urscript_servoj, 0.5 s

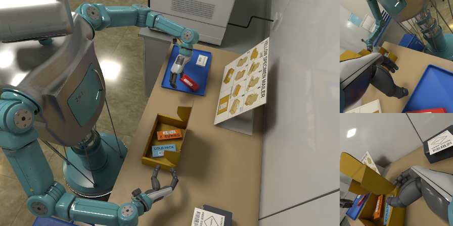R joints 23 31 -12 83 100 -58 22, 512 -166 960, -16 97 -17, 96 12 -24, 40, tips 15 19 124, 21 74 126, 4 74 125. L joints 50 58 -44 90 106 -82 -87, 446 298 952, 14 -7 -99, 26 97 -3, 62, tips 15 -8 125, 21 -85 125, 4 -86 126. Torso joints 345. Base. Camera 546 -470 1843, -8 54 -84, 96 26 7
servoj([0.4013, 0.5385, -0.2163, 1.4556, 1.7469, -1.0157, 0.3926]) # right
rq_move(150) # right
set_thumb([0.015, 0.019, 0.124]) # right
set_index([0.021, 0.074, 0.126]) # right
set_middle([0.004, 0.074, 0.125]) # right
servoj([0.8693, 1.0203, -0.7730, 1.5782, 1.8423, -1.4299, -1.5242]) # left
rq_move(90) # left
set_thumb([0.015, -0.008, 0.125]) # left
set_index([0.021, -0.085, 0.125]) # left
set_middle([0.004, -0.086, 0.126]) # left
set_torso([0.345])
set_base([0.000, 0.000, 0.0000])

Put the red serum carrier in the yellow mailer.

servoj([0.4001, 0.5393, -0.2158, 1.4579, 1.7472, -1.0156, 0.3932]) # right
set_thumb([0.015, 0.019, 0.125]) # right
set_middle([0.004, 0.075, 0.125]) # right
servoj([1.0412, 0.8806, -0.8026, 1.0064, 1.7712, -1.7597, -2.1736]) # left
set_thumb([0.015, -0.009, 0.125]) # left
